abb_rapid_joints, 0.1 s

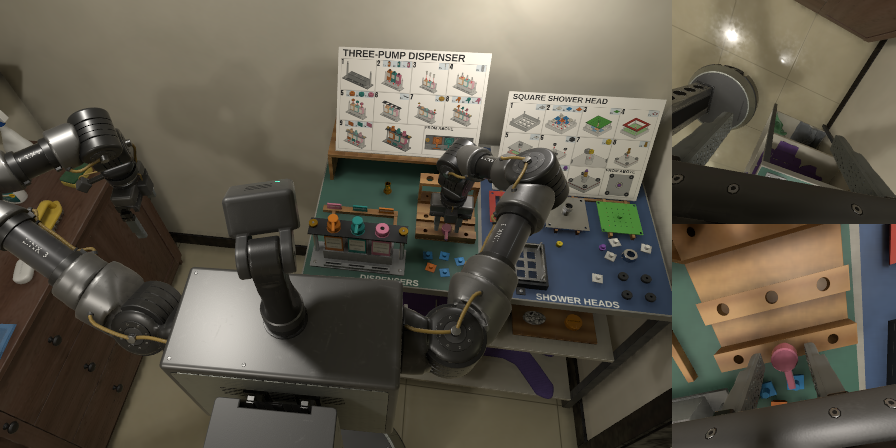R joints 98 31 -127 84 -58 10 -33, 576 -313 907, 0 0 -100, -6 -100 0, 46. L joints 149 60 -132 127 -84 28 -113, 380 420 1166, 0 0 -100, 99 16 0, 110. Torso joints 797. Base. Camera -260 -150 2057, 58 11 -81, 11 -99 -6
T_ROB_R: MoveAbsJ [97.6,30.7,-127.1,83.7,-57.6,10.0,-33.1], vmax, fine, tool0;
T_ROB_R: g_MoveTo 45.6;
T_ROB_L: MoveAbsJ [149.2,60.1,-132.3,127.4,-83.8,27.7,-112.6], vmax, fine, tool0;
T_ROB_L: g_MoveTo 110.0;
Set_torso [797.5];
Set_base [0.0,0.0,0.0];

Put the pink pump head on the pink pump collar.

T_ROB_R: MoveAbsJ [97.5,30.6,-127.1,83.6,-57.6,10.0,-33.1], vmax, fine, tool0;
T_ROB_R: g_MoveTo 21.6;
Set_base [0.1,0.0,0.0];
